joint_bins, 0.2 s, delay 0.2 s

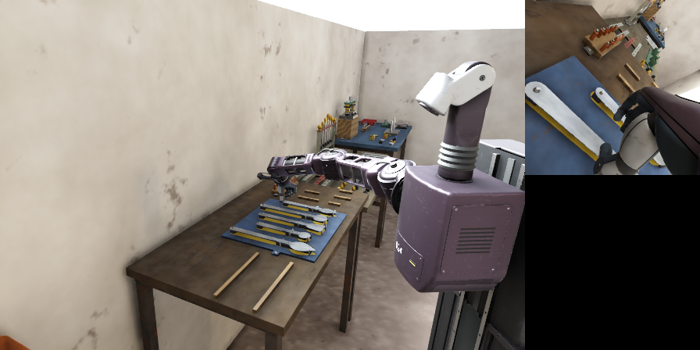R joints 60 78 -77 38 62 -74 87, 275 -733 884, -6 5 -100, -50 -87 -1, 21, tips 14 16 90, 14 62 92, 6 37 62, -8 34 56, -18 32 50. Torso joints 660. Base. Camera 474 619 1462, -7 -94 -32, -100 7 1

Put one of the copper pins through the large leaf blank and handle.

119 127 136 127 127 130 129 66 128 128 128 128 128 128 128 128 128 128 128 128 128 128 128 143 128 128 128
